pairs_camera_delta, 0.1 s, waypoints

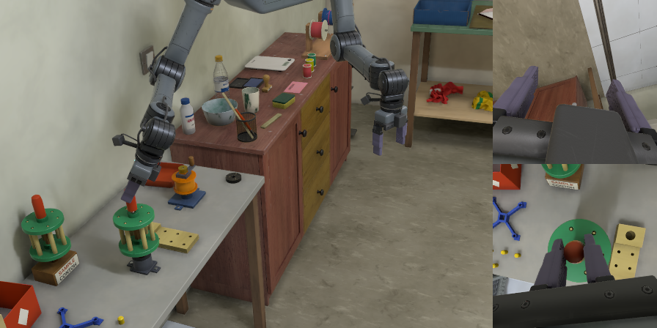R -319 81 1600, -46 76 46, 5 -50 86, 26. L 441 -59 1823, 7 87 49, -79 35 -50, 94. Base. Camera 1092, -7 -87 -49

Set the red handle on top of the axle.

R: position x=+2 y=+4 z=+2 rotation rx=+0.0 ry=-0.3 rz=+0.4 grip=+25 | L: position x=+0 y=+0 z=+0 | base forward=+0 left=+0 turn_left=+0.0
